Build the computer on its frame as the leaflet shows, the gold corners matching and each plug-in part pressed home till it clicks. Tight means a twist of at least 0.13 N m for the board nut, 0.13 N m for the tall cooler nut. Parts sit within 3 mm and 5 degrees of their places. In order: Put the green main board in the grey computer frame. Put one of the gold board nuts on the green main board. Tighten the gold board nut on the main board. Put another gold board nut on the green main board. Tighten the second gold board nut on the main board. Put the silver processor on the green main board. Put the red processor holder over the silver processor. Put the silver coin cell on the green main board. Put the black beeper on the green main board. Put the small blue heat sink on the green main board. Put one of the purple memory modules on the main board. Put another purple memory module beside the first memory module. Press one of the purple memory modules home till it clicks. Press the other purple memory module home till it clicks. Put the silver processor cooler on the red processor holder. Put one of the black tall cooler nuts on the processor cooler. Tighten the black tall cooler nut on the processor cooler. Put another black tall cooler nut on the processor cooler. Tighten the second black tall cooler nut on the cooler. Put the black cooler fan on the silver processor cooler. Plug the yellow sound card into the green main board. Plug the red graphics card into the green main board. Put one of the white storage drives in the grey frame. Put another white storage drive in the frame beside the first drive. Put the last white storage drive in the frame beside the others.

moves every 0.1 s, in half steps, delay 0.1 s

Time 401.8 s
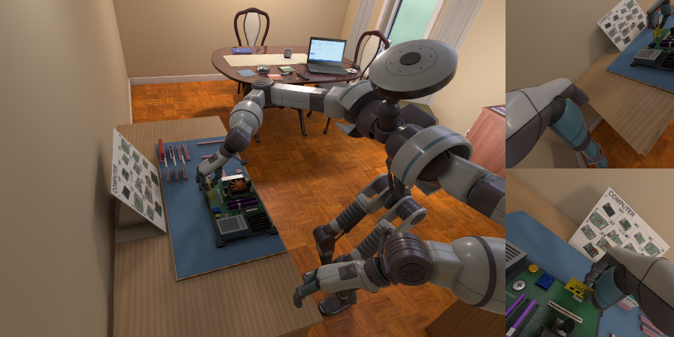C539 R471711477496600508406499466003t521546652i534569654m509569654e528651595 L565677341500600499600500500119t522514652i530370654m506370654e702611318

R500504500
R500504500
R501504497
R501502494
R503502493
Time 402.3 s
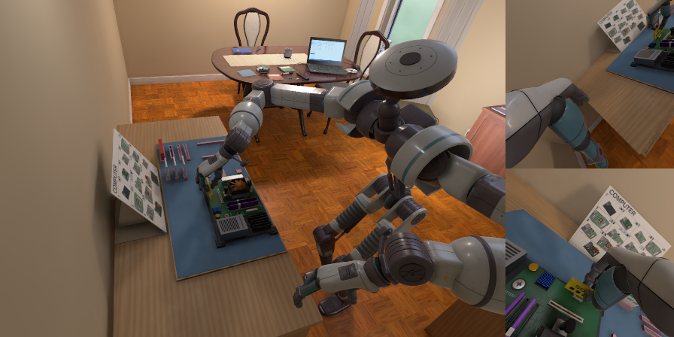C539 R472712476496600508406499466002t521546652i534569654m509569654e528651594 L565677341500600499600500500119t522514652i530370654m506370654e702611318

R501502494
R502504499496500498500t502518494m500491496
R501504502491498497500
R500504504491498497500
R499504506491500497500
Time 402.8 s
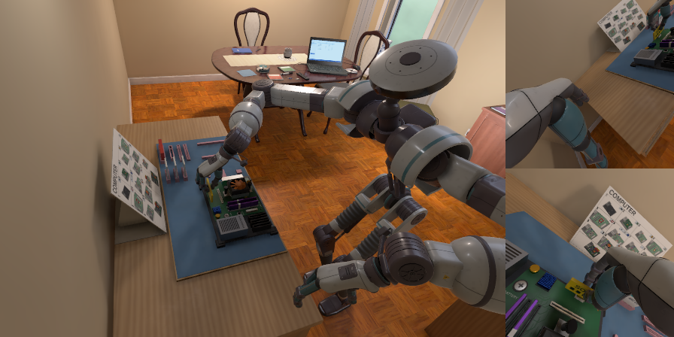C539 R472712476497600504406498466003t521546653i534569654m509569654e529652596 L565677341500600499600500499119t522514652i530370654m506370654e702611318

R498506504
R499506503
hold
hold
hold
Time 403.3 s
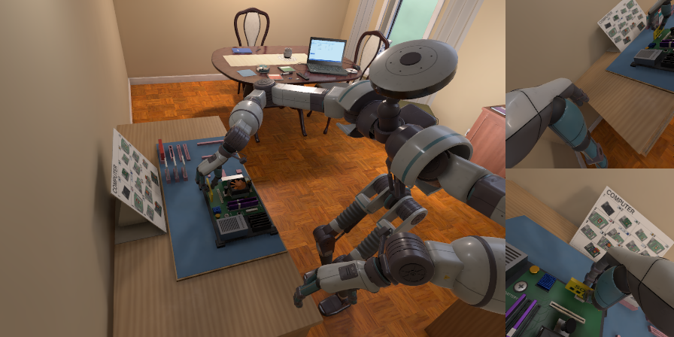C539 R471712477498600501406498466003t522546653i534569654m510569654e530652598 L565677341500600499600500500119t522514652i530370654m506370654e702611318

R499506503498500497500t504531486i497484493m498485492
R499506506494500494500t507546475i495476488m497477487
Rt507546474i495475488
Rt507546474m497477487
R501510502
R502516503i497474488
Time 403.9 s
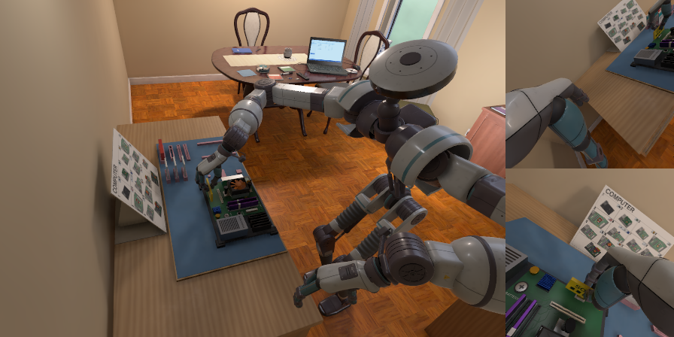C539 R471712477500600498406499466001t521548652i531569654m510569653e531652599 L565677341500600499600500500119t522514652i530370654m506370654e702611318

R503522505
R503526505501500497500
R503532505e501502502
R503536505t506546473i494476488
R503540505
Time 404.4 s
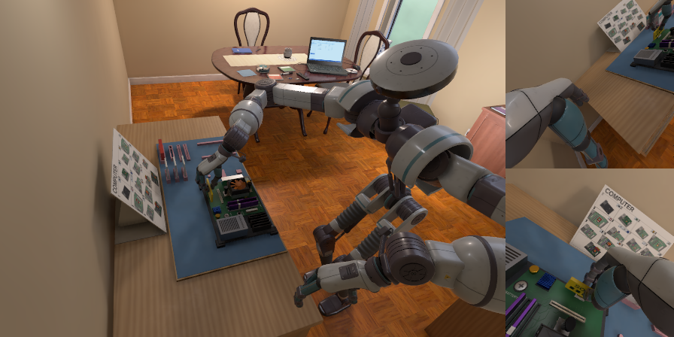C539 R471713478499600498406499466001t523548652i535569654m510569653e531651599 L565676341500600499600500500119t522514652i530370654m506370654e702611318

R503544505
hold
R503538508
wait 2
R499526503
R498516501
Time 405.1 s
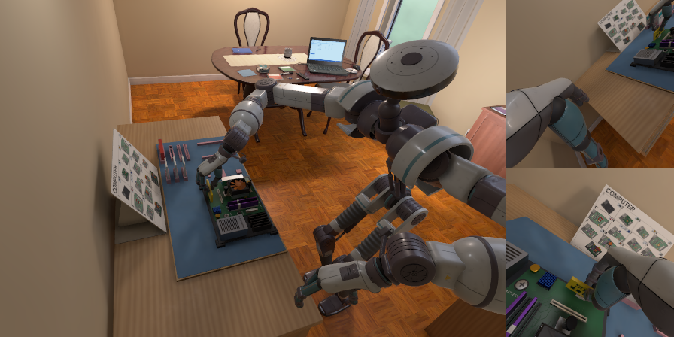C539 R472714478499600497406498466001t522548652i530570654m510569653e532652599 L565677341500600499600500500119t522514652i530370654m506370654e702611318

R497506499
R499498498
R500494500
R500492500
hold
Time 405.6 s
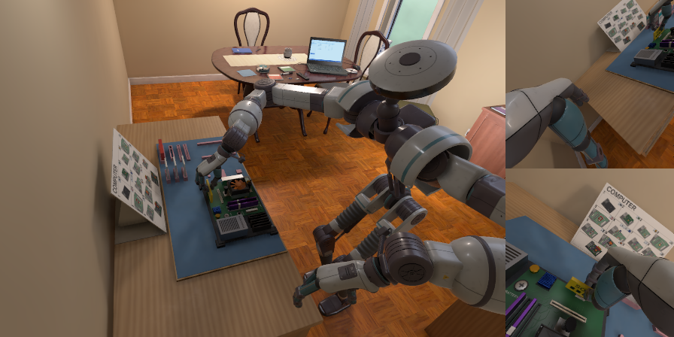C539 R471713477501600498406500466001t522548652i530570654m510569653e531652599 L564677341500600499600500500119t522514652i530370654m506370654e702611318

hold
Rt503525490i500487495m498488494
Rt500500499i500499500m500499500
Rt500499500i500501500m500501500
hold
Rt500501499i499501499m500501499
Rt500501499
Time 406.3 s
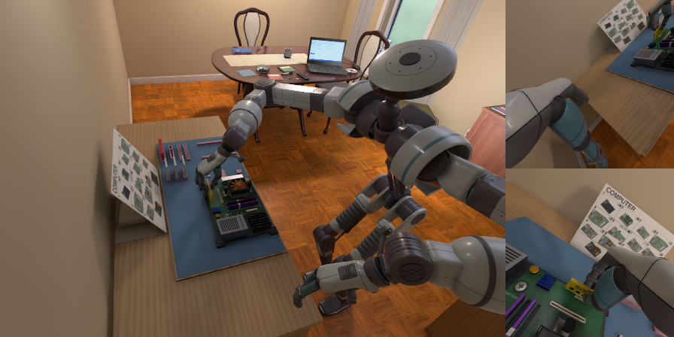C539 R471712477501600498406500466006t522545652i531572654m510571654e531651599 L565676341500600499600500500119t522514652i530370654m506370654e702611318

Rt500496500i499505500m500504500
Rt500490500i501510500m500509500
Rt500488501i502511501m500510501
Rt500493501i503506501m499506501
Ri502501500
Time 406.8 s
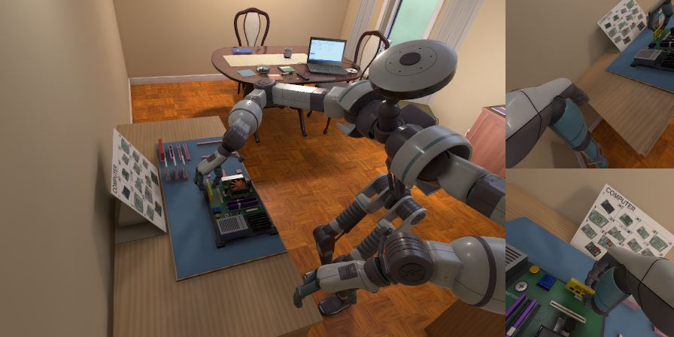C539 R471712477501600498406500466026t521535652i531582654m510581654e531651599 L565676341500600499600500500119t522514652i530370654m506370654e702611318

Ri502499500
R500498500
R500490500
R500480500
R500474500
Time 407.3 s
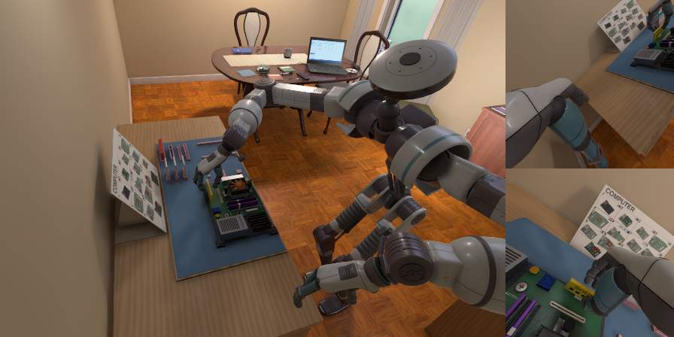C539 R471710477501600498406500466027t521534653i534582655m509582655e531651599 L565677341500600499600500500119t522514652i530370654m506370654e702611318

R493468507
R483460521e505478511
R462454544e514468525
R437450569e521468532
R421450587e525468539
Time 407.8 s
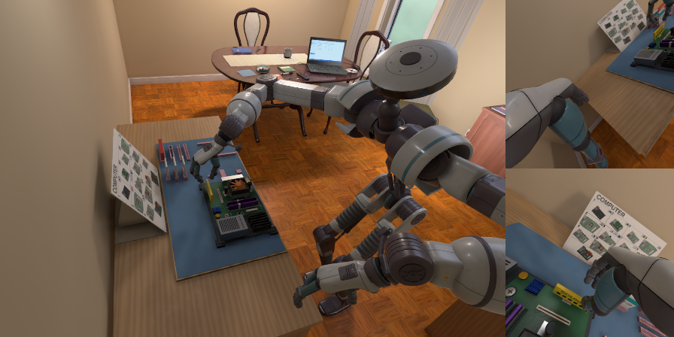C539 R464700486501600499406500466027t521534653i534582655m509582655e533645603 L565677341500600499600500500119t522514652i530370654m506370654e702611318

R417450592
R417452592
R417452592501500502500
R417460592e513480516
R417468592e510482512
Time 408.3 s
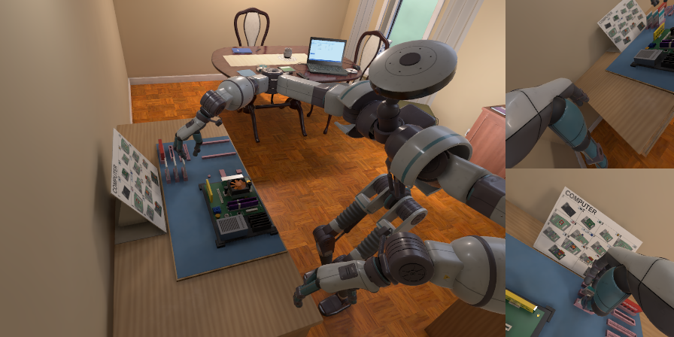C539 R442688509501600499406500466027t521534653i534582655m509582655e538639610 L565676341500600499600500500119t522514652i530370654m506370654e702611318

R415484593e507490507
R415500593
R417520592
R417540592
R417562592
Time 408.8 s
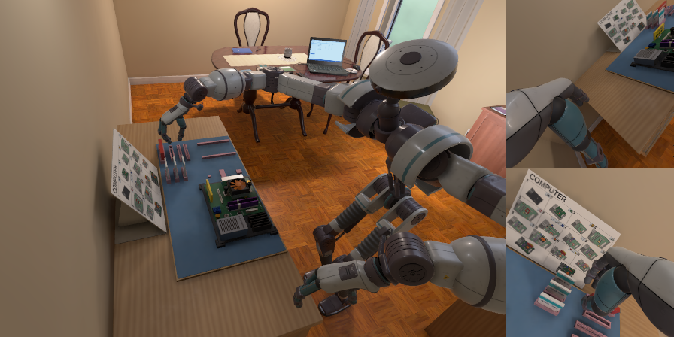C539 R420689533501600499406500466027t521534653i534582655m509582655e538640610 L565677341500600499600500500119t522514652i530370654m506370654e702611318

R417582592e480520477
R422590586
R428578577502500503500
R444560560
R462544541
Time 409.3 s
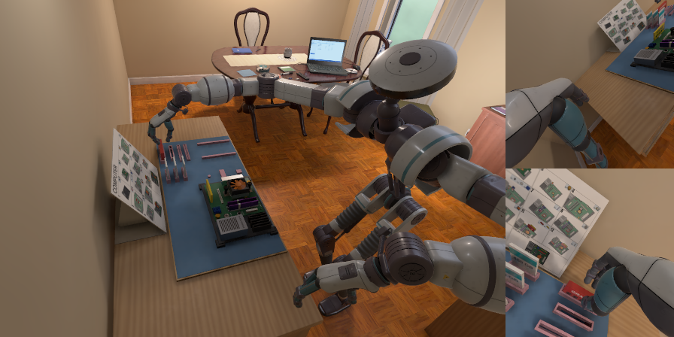C539 R401708554501600499406500466027t521534653i534582655m509582655e532646602 L564676341500600499600500500119t522514652i530370654m506370654e702611318

R480526520
hold
R500502500
R500500500
hold
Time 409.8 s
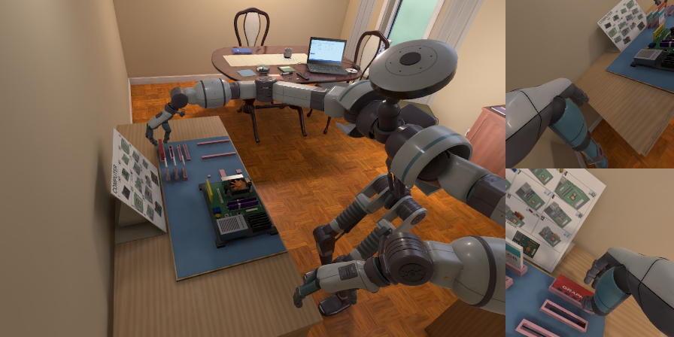C539 R398711557500600499406500466027t521534653i534582655m509582655e531648600 L565677341500600499600500500119t522514652i530370654m506370654e702611318

R499508498
R502518499
R502522499
R501518502
R500512500
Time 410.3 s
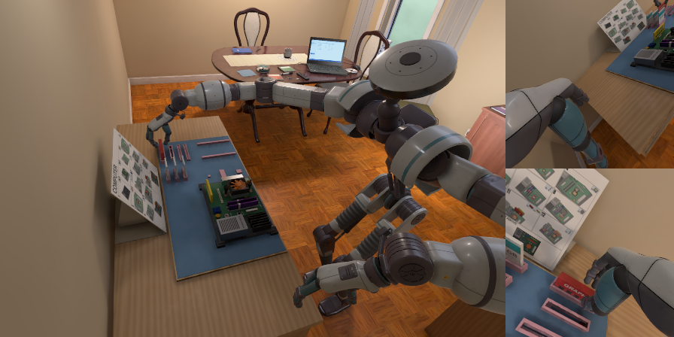C539 R398715557500600499406499466027t521534653i534582655m509582655e531649599 L565677341500600499600500500119t522514652i530370654m506370654e702611318

R500510500502502499500
R500506500
hold
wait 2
Rt500503500i500496500m500496500
Rt500504500i500495500m500495500
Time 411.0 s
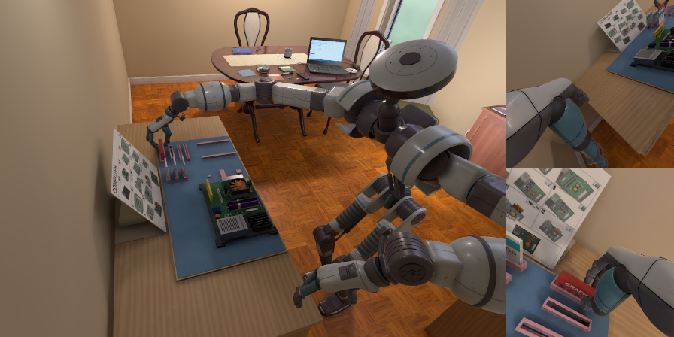C539 R398716557500600500406500467026t522535653i534581655m509581655e531650599 L565677341500600499600500500119t522514652i530370654m506370654e702611318

Rt500504500i500495500m500494500
Rt500504500i500495500m500494500
Rt500503500i500495500m500494500
Rt500503501i500495500m500499500
Rt499500500i500499500m500498499
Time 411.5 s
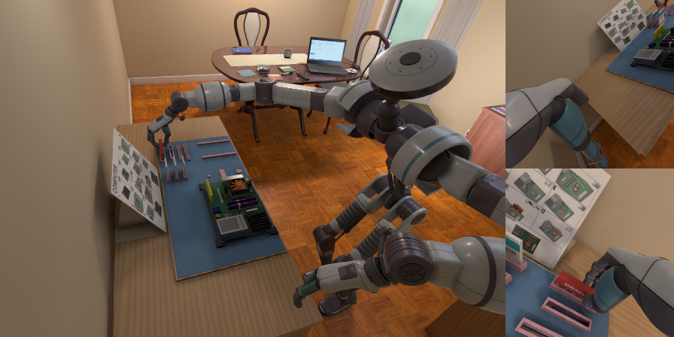C539 R398716557500600500406500467015t522539654i534574655m509574655e531650599 L565677341500600499600500500119t522514652i530370654m506370654e702611318

Rt500508498i499497499m500495498
Rt501516495i498493497m499491496
Rt502521493i498490496m499489495
hold
Rt502521493i499489496m499489495
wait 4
R500496500
R500494500
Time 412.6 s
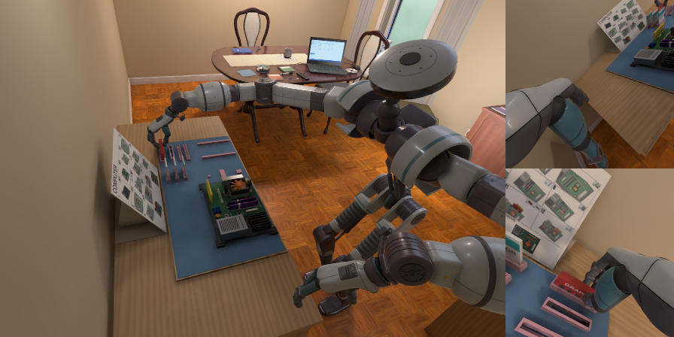C539 R398717557500600500406500467011t521541653i534573654m509573654e531650599 L565677341500600499600500500119t522514652i530370654m506370654e702611318

R500490500
R502488499
R502484499
R500480500
R500474500
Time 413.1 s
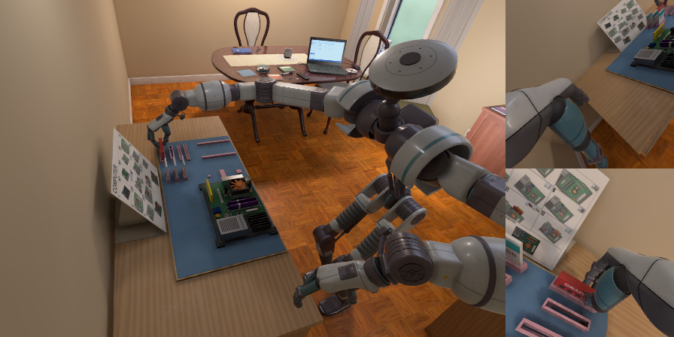C539 R398714557500600500406500467011t521541653i534573654m509573654e531649599 L565677341500600499600500500119t522514652i530370654m506370654e702611318

R500470500
R500478500
hold
hold
hold
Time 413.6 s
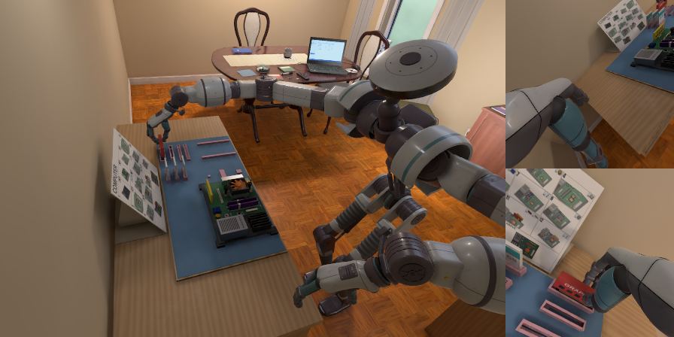C539 R398710557500600500406500467011t521541653i534573654m509573654e531648600 L565677341500600499600500500119t522514652i530370654m506370654e702611318

R500484500e502488503
R502466496e504480507
R515446486
R531438470
R558430446501500502500
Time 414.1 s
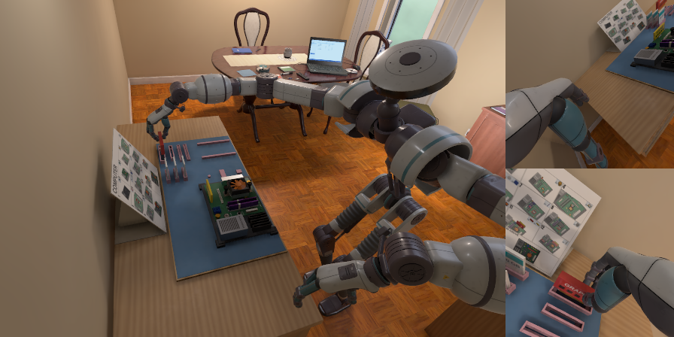C539 R401701554500600500406500467011t521541653i534573654m509573654e532643603 L565677341500600499600500500119t522514652i530370654m506370654e702611318

R580426425
R594426413503500501500e529470538
R596430409e524468530
R595438408502500499500
R593448409502500499500
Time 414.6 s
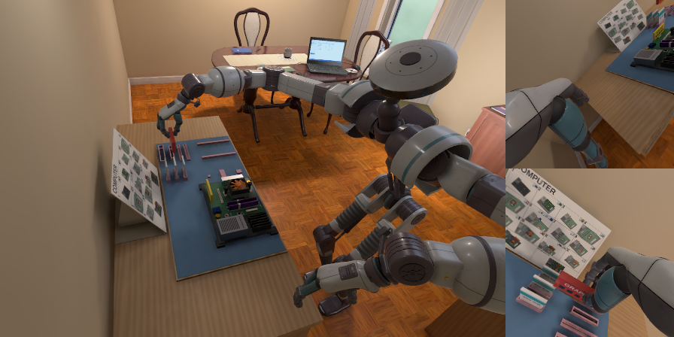C539 R424683533498600502406499467011t521541653i534573654m509573654e540636612 L565677341500600499600500500119t522514652i530370654m506370654e702611318

R593458409502500499500
R594468410502500499500
R594480410502500499500e494492494
R593492409502500499500e488492489
R593510409502500499500t503521493m499489496e484500482
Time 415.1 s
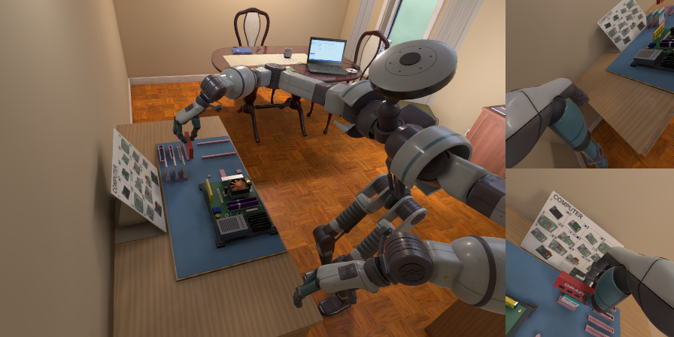C539 R448675510497600504405498467011t521541653i534573654m509573654e540635612 L565677341500600499600500500119t522514652i530370654m506370654e702612318

R593528409502500499500e480510477
R593548409503500501500e475516473
R593570411
R585582419
R571584430
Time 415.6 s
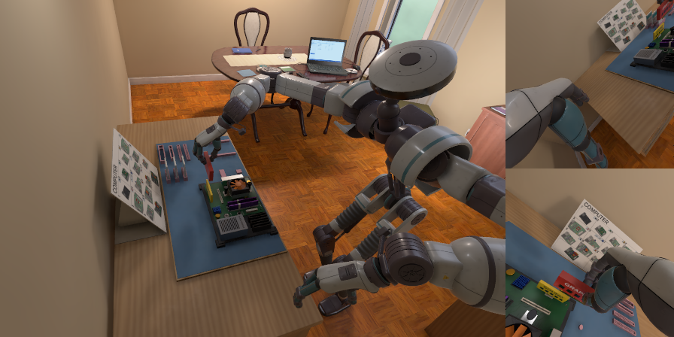C539 R472689487496600506405498468011t522541653i534573654m509572655e533640605 L565677341500600499600500500119t522514652i530370654m506370654e702612318

R551584450502500499500
R533568469e488528477
R515548486e495516489
R505532497e501510497
R500518500e501506502
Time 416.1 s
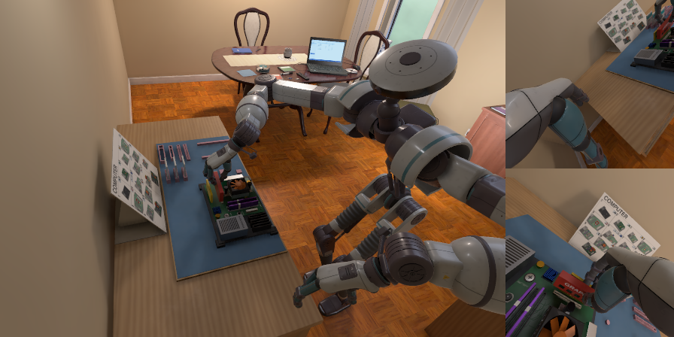C539 R480705480496600507405498468011t522541653i534573654m509572655e531647600 L565677341500600499600500500119t522514652i530370654m506370654e702611318

hold
R500500500
hold
hold
R500500500501498497500
R498502501500496496500
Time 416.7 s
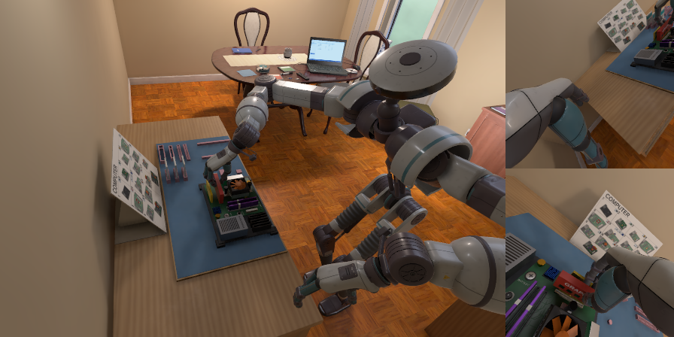C539 R480706480497600507406499467011t522541653i534573654m509572655e531647600 L565677341500600499600500500119t522514652i530370654m506370654e702611318

R498502501500496496500
R498504501
R500504500
R500504500
R500504500
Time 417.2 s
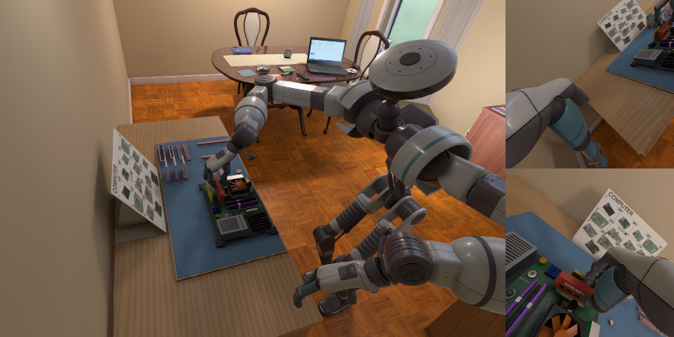C539 R480707480498600507406501465011t522541653i534573654m509572655e531648600 L565677341500600499600500500119t522514652i530370654m506370654e702611318

R500504500
R501504497
R501502494
R503500493
R503500493
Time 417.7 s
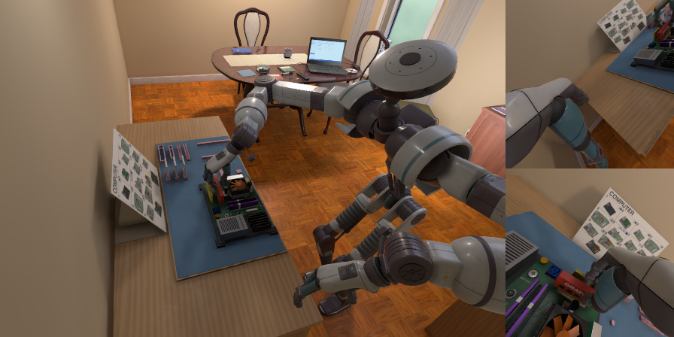C539 R480708479499600507406501465011t522541653i534573654m509572655e530648599 L565677341500600499600500500119t522514652i530370654m506370654e702611318

R502500499497500499500
R499502503494500499500
R499502506494500499500
R499504506494500499500
hold
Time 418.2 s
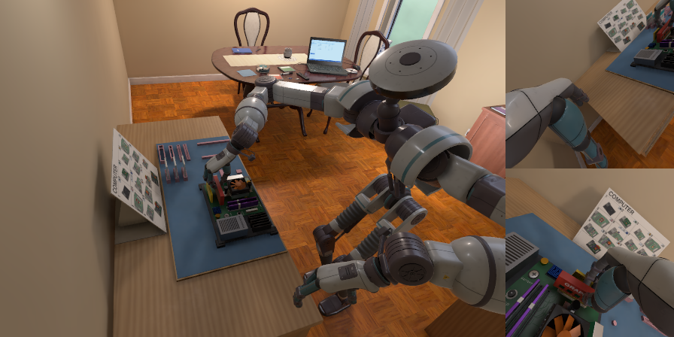C539 R480709480499600503406500465011t522541653i534573654m509572655e532649601 L565677341500600499600500500119t522514652i530370654m506370654e702611318

R498502504
hold
hold
hold
R501498502499500498500t504534486i496483494m499483492
R499498503t507549474i495475489m498476486
